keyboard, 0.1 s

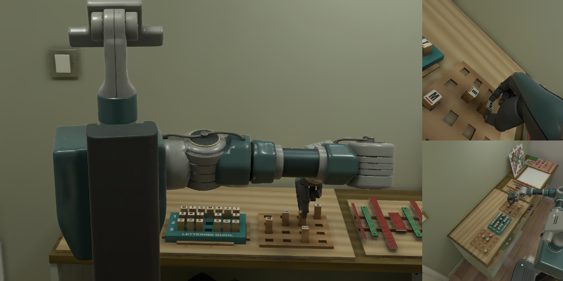R 251 771 1756, 0 100 1, -8 -1 100, 9, tips 15 29 124, 15 63 126, 6 43 74, -10 40 66, -21 39 59. Base. Camera 830, 0 31 95, 100 0 0

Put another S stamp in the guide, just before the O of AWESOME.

> f1 x6 thumb 0 2 0 index 1 -3 0
